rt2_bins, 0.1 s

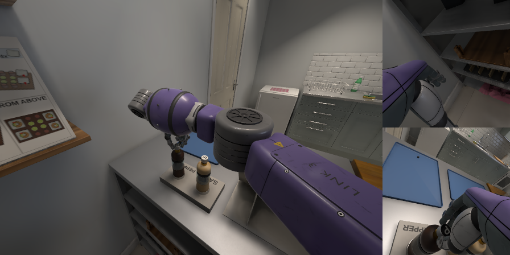R 594 3 1100, 0 0 -100, 43 -90 0, 21, tips 14 29 124, 24 63 125, 6 65 126, -10 43 56. L 303 200 654, 0 -1 -100, -96 -30 0, 96, tips 15 12 123, 21 -106 124, 4 -106 125, -13 -107 122. Base. Head -6 29. Camera 129 -9 1431, 87 -9 -48, -10 -100 0

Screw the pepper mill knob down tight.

0 128 128 128 126 128 135 193 128 126 128 128 128 128 128 128 128 128 128 128 128 128 128 128 128 128 0 128 128 128 128 128 128 128 128 128 128 128 128 128 128 128 128 128
